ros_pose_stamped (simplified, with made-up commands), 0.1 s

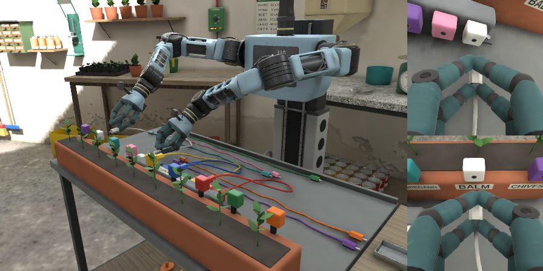R 623 -300 139, 74 0 -67, 0 -100 1, 0, tips 19 -2 130, 19 7 132, -19 9 130, -19 -7 130. L 537 -170 62, 76 -21 -62, 1 -94 34, 0, tips 19 2 130, 19 -6 132, -19 -7 131, -19 9 131. Base. Camera 1146 689 478, -65 -68 -34, -72 70 -3
right_pose: {position: {x: 0.6229, y: -0.2995, z: 0.1386}, orientation: {x: 0.914, y: 0.004, z: 0.405, w: 0.003}}
right_gripper: {position: 0.0000}
right_thumb: {thumb_x: 0.0186, thumb_y: -0.0016, thumb_z: 0.1302}
right_index: {index_x: 0.0186, index_y: 0.0068, index_z: 0.1317}
right_middle: {middle_x: -0.0186, middle_y: 0.0088, middle_z: 0.1299}
right_ring: {ring_x: -0.0186, ring_y: -0.0074, ring_z: 0.1304}
left_pose: {position: {x: 0.5372, y: -0.1698, z: 0.0618}, orientation: {x: 0.896, y: 0.078, z: 0.409, w: 0.154}}
left_gripper: {position: 0.0000}
left_thumb: {thumb_x: 0.0186, thumb_y: 0.0023, thumb_z: 0.1297}
left_index: {index_x: 0.0186, index_y: -0.0060, index_z: 0.1319}
left_middle: {middle_x: -0.0186, middle_y: -0.0073, middle_z: 0.1312}
left_ring: {ring_x: -0.0186, ring_y: 0.0088, ring_z: 0.1314}
base: {forward: 0.0000, left: 0.0000, turn_left: 0.000}

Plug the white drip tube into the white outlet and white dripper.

right_pose: {position: {x: 0.6238, y: -0.2993, z: 0.1374}, orientation: {x: 0.914, y: 0.005, z: 0.407, w: 0.002}}
right_thumb: {thumb_x: 0.0186, thumb_y: 0.0324, thumb_z: 0.1012}
right_index: {index_x: 0.0186, index_y: -0.0412, index_z: 0.0807}
right_middle: {middle_x: -0.0186, middle_y: -0.0366, middle_z: 0.0860}
right_ring: {ring_x: -0.0186, ring_y: 0.0381, ring_z: 0.0845}
left_pose: {position: {x: 0.5400, y: -0.1682, z: 0.0581}, orientation: {x: 0.896, y: 0.074, z: 0.408, w: 0.156}}
left_thumb: {thumb_x: 0.0186, thumb_y: -0.0301, thumb_z: 0.1022}
left_index: {index_x: 0.0186, index_y: 0.0410, index_z: 0.0809}
left_middle: {middle_x: -0.0186, middle_y: 0.0389, middle_z: 0.0826}
left_ring: {ring_x: -0.0186, ring_y: -0.0384, ring_z: 0.0829}
base: {forward: -0.0001, left: 0.0000, turn_left: 0.000}
